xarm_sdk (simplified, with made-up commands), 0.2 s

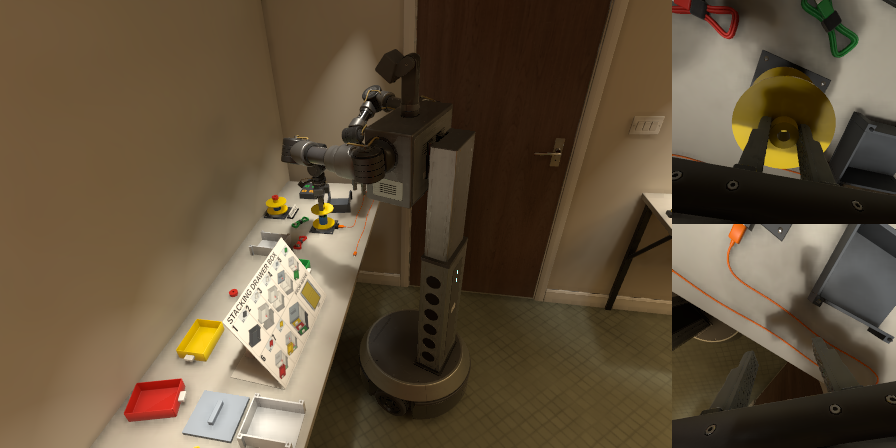R 405 -196 143, 0 0 -100, 93 -36 0, 60. L 508 -15 119, 0 0 -100, 50 -86 0, 29. Base. Camera -529 1244 1068, 51 -67 -54, -82 -56 -8
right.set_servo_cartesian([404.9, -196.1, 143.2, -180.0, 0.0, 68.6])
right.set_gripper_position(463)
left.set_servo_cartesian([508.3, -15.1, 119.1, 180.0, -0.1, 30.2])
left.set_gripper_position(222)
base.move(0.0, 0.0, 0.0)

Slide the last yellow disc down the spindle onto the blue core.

right.set_servo_cartesian([404.8, -196.2, 143.2, -179.9, -0.1, 68.7])
left.set_servo_cartesian([507.9, -14.4, 105.9, 179.9, -0.2, 30.1])
left.set_gripper_position(0)
base.move(0.1, 0.0, 0.0)
